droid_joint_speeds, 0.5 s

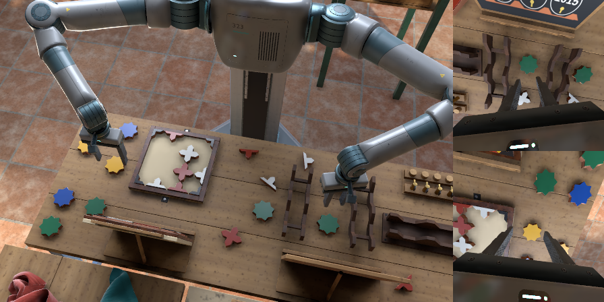R joints 104 75 -124 120 -97 70 -134, 459 -444 109, 0 0 -100, 0 -100 0, 84. L joints 97 59 -114 120 -96 72 -102, 500 321 124, -1 -1 -100, 28 -96 0, 42. Torso joints 734. Base. Camera 1169 98 1429, -52 -10 -85, -17 98 -1

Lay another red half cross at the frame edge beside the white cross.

[-0.14, 0.06, 0.11, 0.02, -0.05, 0.01, -0.05, 0.34, 0.02, 0.13, -0.03, -0.58, 0.18, -0.02, -0.41, 0.68, -0.008, 0.000, 0.000, 0.000]
